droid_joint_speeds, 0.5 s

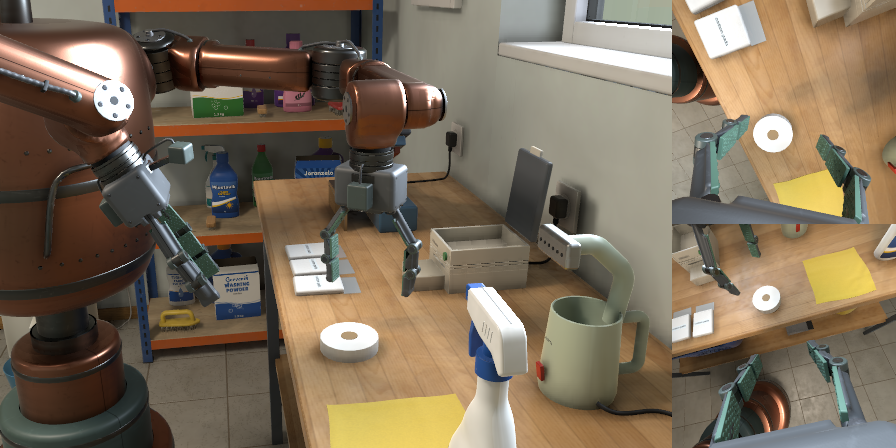R joints 110 66 -108 120 -96 37 -144, 504 -77 146, 36 36 -86, 71 -71 0, 80. L joints 81 44 -70 69 -92 89 -39, 640 134 100, 0 0 -100, 99 17 0, 112. Torso joints 427. Camera 1143 -667 524, -54 77 -33, 82 58 0

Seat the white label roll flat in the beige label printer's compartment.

[0.00, 0.00, 0.00, 0.00, 0.00, 0.00, 0.00, 0.42, -0.05, -0.14, -0.05, -0.06, -0.06, -0.09, 0.07, 0.19, 0.000]
